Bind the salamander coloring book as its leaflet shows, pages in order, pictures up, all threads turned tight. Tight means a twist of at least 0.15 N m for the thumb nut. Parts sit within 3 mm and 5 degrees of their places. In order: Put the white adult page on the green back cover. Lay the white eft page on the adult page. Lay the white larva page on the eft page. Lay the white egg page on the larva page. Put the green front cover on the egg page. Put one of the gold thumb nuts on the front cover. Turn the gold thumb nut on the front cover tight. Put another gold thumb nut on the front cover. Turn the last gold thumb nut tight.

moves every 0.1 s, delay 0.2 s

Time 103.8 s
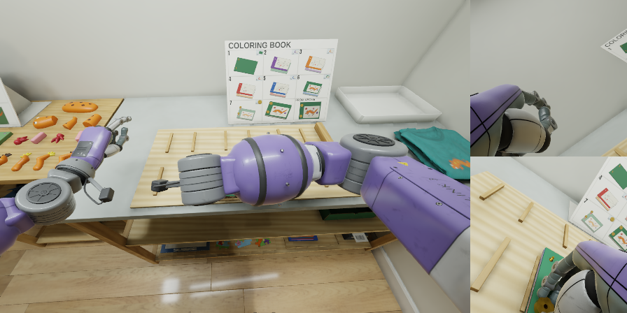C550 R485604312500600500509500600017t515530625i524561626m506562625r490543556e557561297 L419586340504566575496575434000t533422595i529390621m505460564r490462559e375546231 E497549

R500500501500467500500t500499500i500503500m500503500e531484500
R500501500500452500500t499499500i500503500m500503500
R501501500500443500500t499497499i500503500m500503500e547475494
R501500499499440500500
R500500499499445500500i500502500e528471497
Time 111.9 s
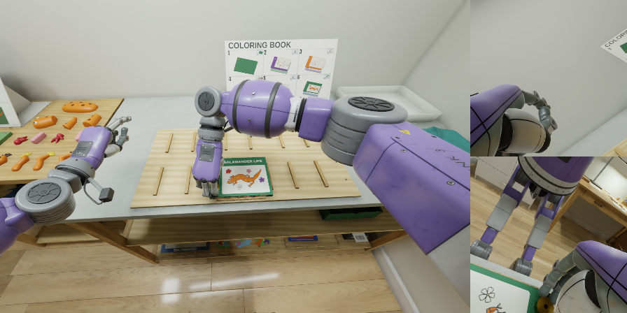C550 R485604312500600500479500402020t514528625i524564625m506563626r490541566e549546303 L419586340504566575496575434000t533422595i529390621m505460564r490462559e375546231 E497549

R500500500500516500500t501512497i499496498m501494498r500500497
R500500501500531500500
R500500501500545500500r500500497e543501494
R501500501500553500500t502510497i499495498m499494498r500500497
R501500500500555500500t502511497i499494498m499493498
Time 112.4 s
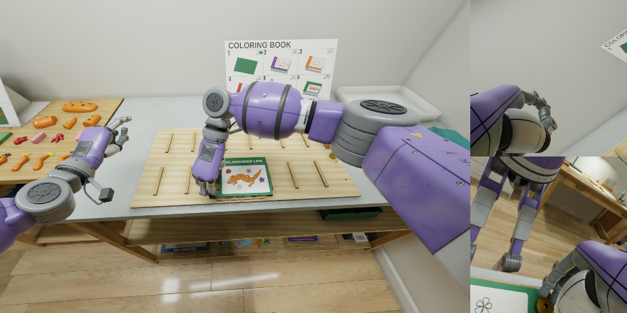C550 R485604312500600500455500411018t514530624i524563625m507563625r490541564e556548302 L419586340504566575496575434000t533422595i529390621m505460564r490462559e375546231 E497549

R500500500500553501500t502512497i499493498r500500497e542492488
R501500501500548501500t502513496m500492497r500500497
R501500501500546501500
R501500500500544500500r500501497e516500493
R500500500500543500500t501512497
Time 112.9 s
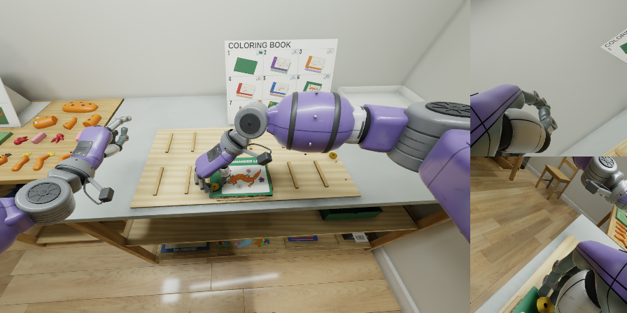C550 R485605312501600500402501481017t515531624i524563625m506562625r490541560e577545297 L419586340504566575496575434000t533422595i529390621m505460564r490462559e375546231 E497549

R500500500500545500500
R500500500501548500500r500501499
R500500501501553500500
R500500501501554500500e471525504
R500500501501557500500
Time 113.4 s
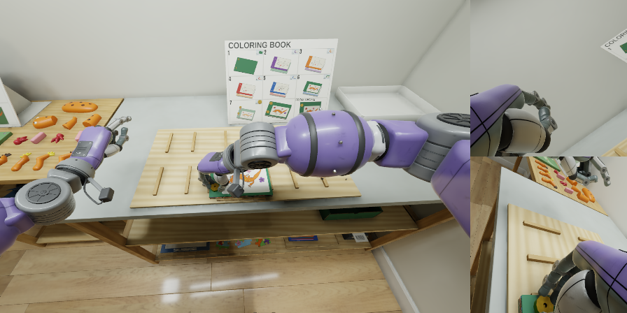C550 R485605312500600499418501557017t515531624i524563625m506562625r490542557e580549294 L419586340504566575496575434000t533422595i529390621m505460564r490462559e375546231 E497549

R500500501501557499500
R501499501500545499500e457518503
R501499501500524499500
Rt501515496i499495499m500495498
hold
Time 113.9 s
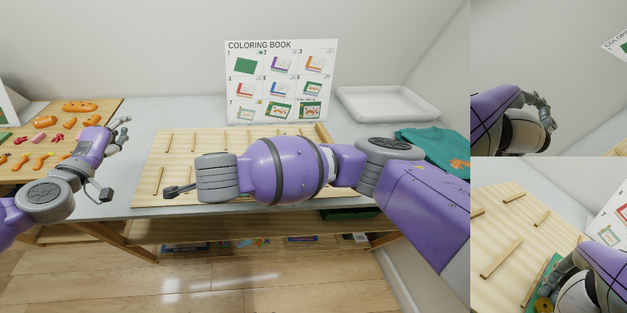C550 R485604312499600499495501600017t515530625i524562625m506561625r490543556e562562296 L419586340504566575496575434000t533422595i529390621m505460564r490462559e375546231 E497549

hold
R500500501500498499500t501507498i500497499m500497499
R500500501500496499500t500499500i500500499m499500500
R501500501500491499500i500501500m500501500
R501500501500483499500t500499500i500502500m500502500
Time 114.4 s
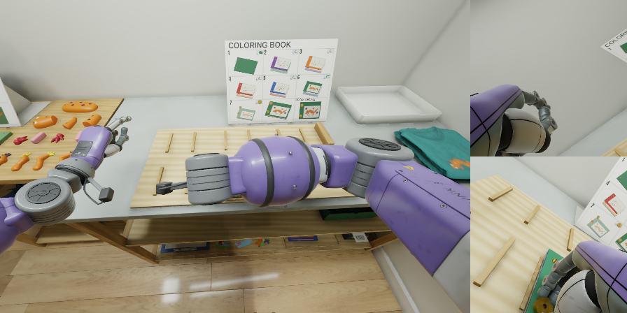C550 R485604312499600499502501600017t515530625i524562626m506561625r490543556e560562296 L419586340504566575496575434000t533422595i529390621m505460564r490462559e375546231 E497549

R500500500500467500500t500499500i500503500m500503500e530485499
R500500500500453500500t500498500i500503500m500503500
R501500500500445500500t500497500m500503500e543474495
R500500500500444501500t500498500m500503500r500499502
R500500500499448501500t500500499i500501500r500499505
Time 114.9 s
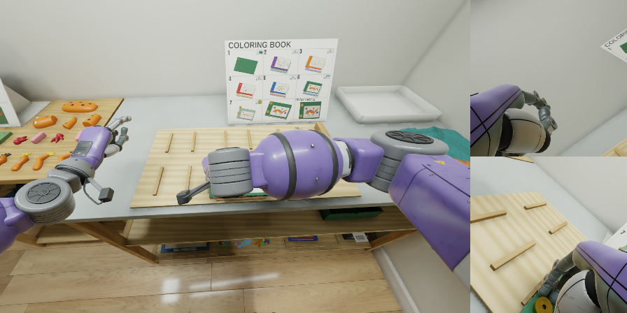C550 R485604312501600500458501591023t515527625i524565625m506564625r490543556e571557296 L419586340504566575496575434000t533422595i529390621m505460564r490462559e375546231 E497549

R500500500499452501500r500499505e511468503
R500499500499456501500t500501500r500499506
R500499501500458501500t500501500r500499505
R499500501500459501500
R499500501499455500500e482511506
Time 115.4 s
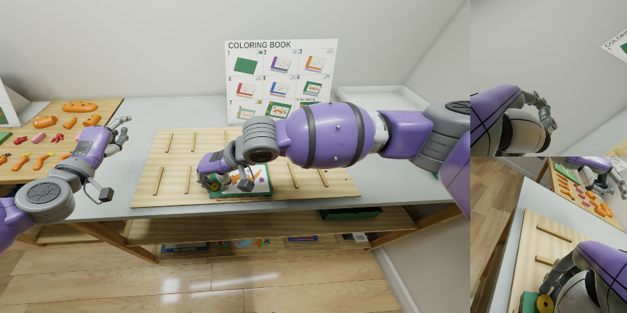C550 R485605312501600500403501525026t515526624i524567625m506567625r490541562e581542296 L419586340504566575496575434000t533422595i529390621m505460564r490462559e375546231 E497549

R499499500499450500500r500500501
R499500499499446501500
R499500499500444501500
R500500499500443500500e448500511
R500500499500442499500
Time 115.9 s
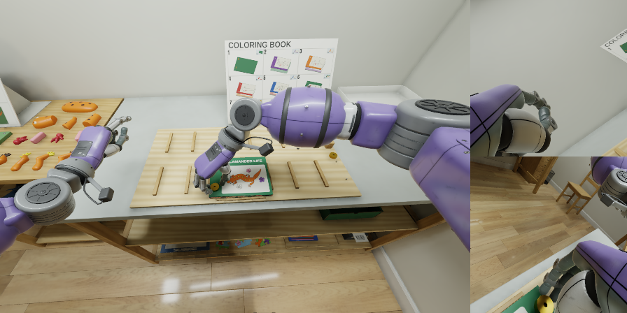C550 R485604312500600500415500447026t515526624i524567625m506567625r490540566e570546299 L419586340504566575496575434000t533422595i529390621m505460564r490462559e374546231 E497549

R500500500500454499500
R500501500500475499500
R501500501501493499500
hold
hold
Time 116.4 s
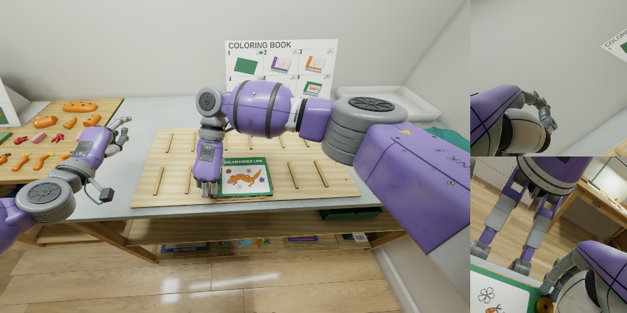C550 R485604312499600499479499402026t515526624i524567625m506567625r490540566e549546303 L419586340504566575496575434000t533422595i529390621m505460564r490462559e375546231 E497549

Rt500505500i500495500m500496500
R500501500500501500500
R500501500500502500500i500495500m500495500
R500501500500503500500t500499500i500495500m500498500
R500501500500503500500i500495500m500501500
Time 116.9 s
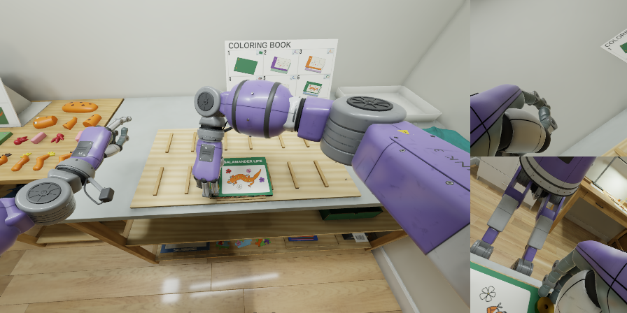C550 R485604312500600499481499402020t515529624i524563625m506564625r490540566e549546303 L419586340504566575496575434000t533422595i529390621m505460564r490462559e375546231 E497549

R500501500500505500500t501509498i499497499m500496499
R500500500500511500500t502518495i498494498m500492497r500500497e511498500
R500500500500518500500t502524492i497490496m500489496
R500500500500532500500t501516495i498493497m500493497r500500497
R500500500500545500500i499493497m499492497r500500497e544501493
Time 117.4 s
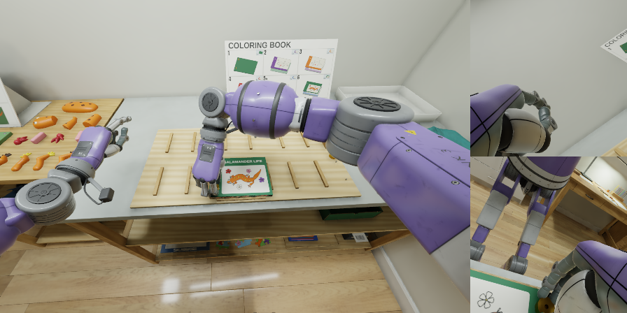C550 R485605312500600500471499404017t515530624i524561625m506563625r490540565e551546303 L419586340504566575496575434000t533422595i529390621m505460564r490462559e375546231 E497549

R501500501500552500500i499492497
R501500501500553500500t502518494i499491497m499490496r500500497
R500500501500550500500t502519493i498490496m500489495r500500497e538490490
R500500501500546501500t502520493i498489496m500488495
R501500501500543501500r500501497e521491493
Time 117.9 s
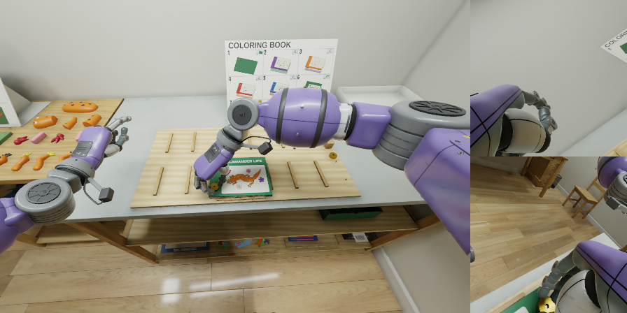C550 R485605312501600500409500458016t515532624i524561625m506563625r490541560e571546299 L419586340504566575496575434000t533422595i529390621m505460564r490462559e375546231 E497549

R501500501500542500500i498490497
R501500501500541500500
R500500501501544500500r500501499
R500500501501548500500
R500500501501551500500
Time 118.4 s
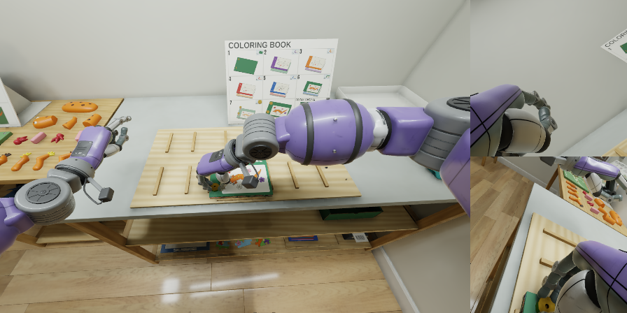C550 R485605312500600499405500532016t515532624i524561625m506563625r490542556e581542296 L419586340504566575496575434000t533422595i529390621m505460564r490462559e375546231 E497549

R501500502500552500500
R501500502500554500500
R501500501500553500500e456522505
R501500501501539499500
R501499501501520499500
